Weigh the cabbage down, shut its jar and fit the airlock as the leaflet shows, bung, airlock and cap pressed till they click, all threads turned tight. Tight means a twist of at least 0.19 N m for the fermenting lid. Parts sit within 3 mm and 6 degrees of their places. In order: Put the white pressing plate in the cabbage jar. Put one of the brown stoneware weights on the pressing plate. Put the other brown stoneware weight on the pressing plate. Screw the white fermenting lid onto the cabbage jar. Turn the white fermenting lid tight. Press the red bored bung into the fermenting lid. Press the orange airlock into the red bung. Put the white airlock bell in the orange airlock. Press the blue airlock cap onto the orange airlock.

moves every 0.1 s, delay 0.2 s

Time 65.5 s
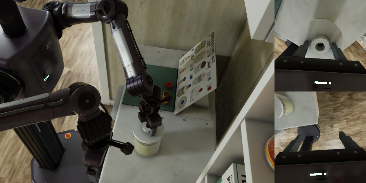C552 R476687323500600500477500403110e403610307 L516731380500600500543500410067e478631441

L501472509500486500500
L504480516500484500490
L507491525500484500500
L511502534500484500500
L514511541500483500500
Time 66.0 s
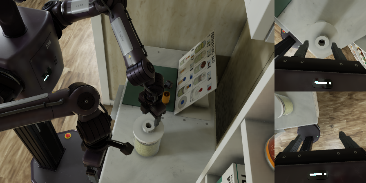C552 R476687323500600500477500403110e403610307 L518719385500600500564500423067e477624446

L516517548500481500500
L518520554500479500500e515518539
L519521558500477500500e514523542
L519522559500477500500e510522539
L520522558500477500500e507524537
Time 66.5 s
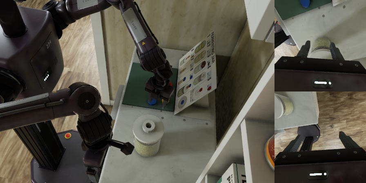C552 R476687323500600500477500403110e403610307 L527726410500600500587500451057e484628464

L520521558500477500500e504523534
L520521558500477500500
L520521558500477500500e500522527
L519521557500477499500e500525524
L518521556501478500500e499522518
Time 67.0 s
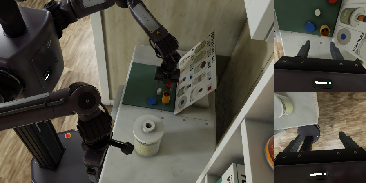C552 R476687323500600500477500403110e403610307 L539739441500600500600500493057e487639486

L517521549500480500500
L514522540500483499500
L510523529501488499500
L505525517500493500500e504523496
L502522508500497500500e504522494
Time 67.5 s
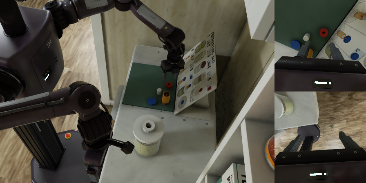C552 R476687324500600500477500403110e403610307 L549751468500600500595500531057e486651496

L499515504
L499507500500500499500
L498502500
hold
hold
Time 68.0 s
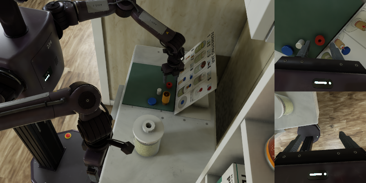C552 R476687323500600500477500403110e402611307 L551760471500600500594500535057e487658496

hold
hold
hold
L498499498
hold
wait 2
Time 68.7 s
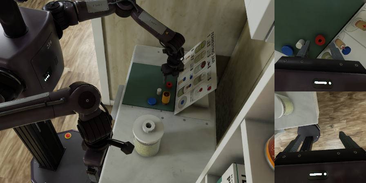C552 R476687323500600500477500403110e403611307 L550760471500600500594500535057e487658496

L499503500
L499508501
L499514501
L499519501
L498516500
L498510500500500500460
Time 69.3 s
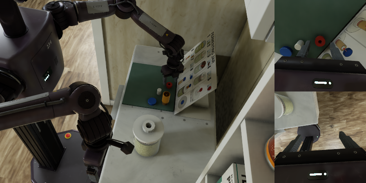C552 R476687323500600500477500403110e402611307 L551764471500600500594500535057e487661495

L499504501500500500460
L498501501500500500460
L498499500500500500460
L498499500500500500460
hold
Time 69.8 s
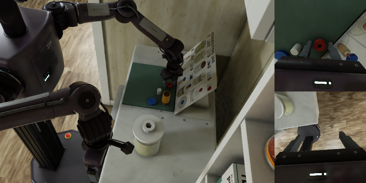C552 R476687323500600500477500403110e402611307 L551769471500600500594500535041e487664493

hold
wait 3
L499495500
L498490499
L497482498
L497474496
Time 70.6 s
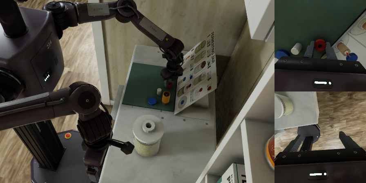C552 R476687323500600500477500403110e402611307 L551768471500600500594500535031e487664493

L495467489
L491463479
L486463468
L483466458
L481468452
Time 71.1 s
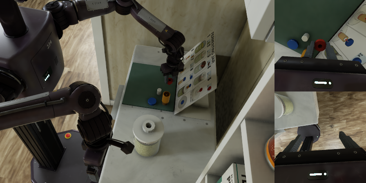C552 R476687324500600500477500403110e402611307 L548752464500600500594500535031e486655496

L480468450
L480468450e504480475
L480469450e503476470
L480469449e501475466
L479471449e499477463
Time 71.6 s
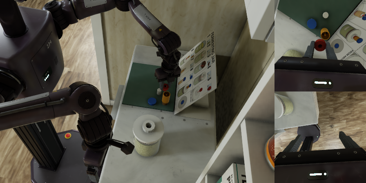C552 R476687323500600500477500403110e403610307 L538735437500600500594500535031e487645489

L479473448e497479461
L479477448e495481458
L479482447e493486455
L479486447
L481492451
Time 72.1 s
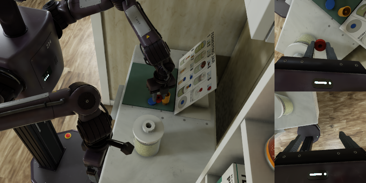C552 R476687323500600500477500403110e403610307 L527720408500600500594500535031e486632470

L483497458
L486501467
L489502475
L492502484
L495501491
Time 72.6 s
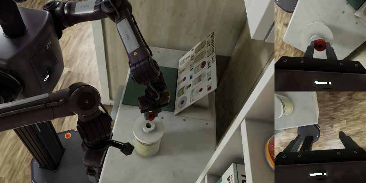C552 R476687323500600500477500403110e403610307 L518718384500600500594500535031e482632449

hold
hold
hold
hold
hold
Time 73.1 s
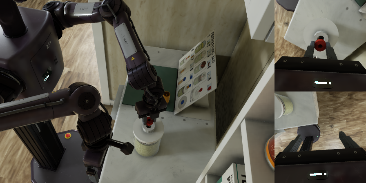C552 R476687323500600500477500403110e403610307 L516719380500600500594500535031e480633445

L498500503
hold
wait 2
L500503503
L500508503
L500511503
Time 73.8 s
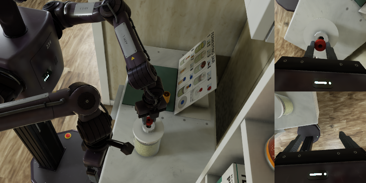C552 R476687323500600500477500403110e403610307 L516719380500600500594500535031e481633445

L500512502
L499512502
L498511502
L499509502
L499508502
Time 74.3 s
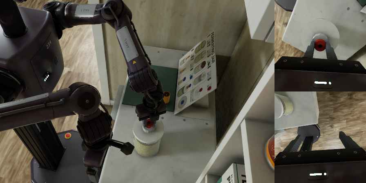C552 R476687323500600500477500403110e403610307 L517725381500600500594500535031e482636445

L499510502
L499513502
hold
hold
L499508502
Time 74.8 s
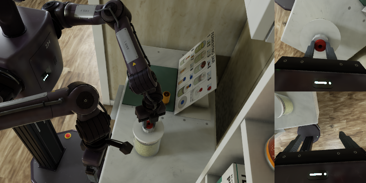C552 R475687323500600500477500403110e403610307 L517727381500600500594500535031e482638445

L499504502
L499501502
L499498502
hold
L499497502
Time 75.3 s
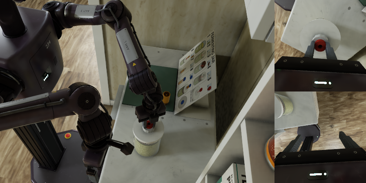C552 R476687323500600500477500403110e403610307 L517727381500600500594500535030e482638445

hold
hold
L499497502500500500519
hold
hold
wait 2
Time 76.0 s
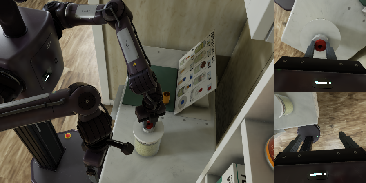C552 R476687323500600500477500403110e403610307 L517727381500600500594500535030e482637446

hold
L498498502
L498495502
L499488503
L501480506
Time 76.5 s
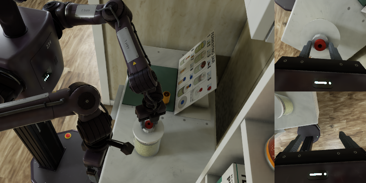C552 R476687323500600500477500403110e403610307 L517726381500600500594500535049e482637445

L503478512500500500512
L505483519e499488509
L509492527e500487515
L513501535e503492521
L516509543
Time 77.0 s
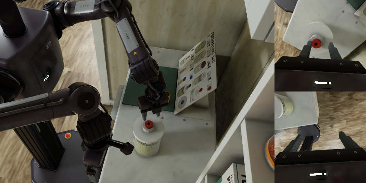C552 R476687323500600500477500403110e403610307 L519717386500600500594500535049e482631449

L519517548
L520523551
L520527552
L519529551
L518531550e507523526
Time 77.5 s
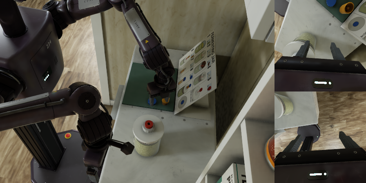C552 R476687323500600500477500403110e403610307 L530726411500600500594500535061e485631466

L517529546e506526525
L515527542e505526519
L513522534e503521514
L510517527e502518510
L507512520e501514507
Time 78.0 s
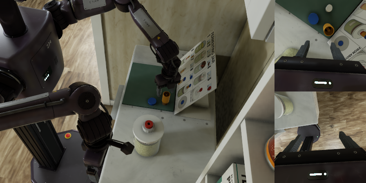C552 R476687323500600500477500403110e403610307 L540743437500600500594500535061e488644483

L503508513
L501503506
L500500502
hold
hold
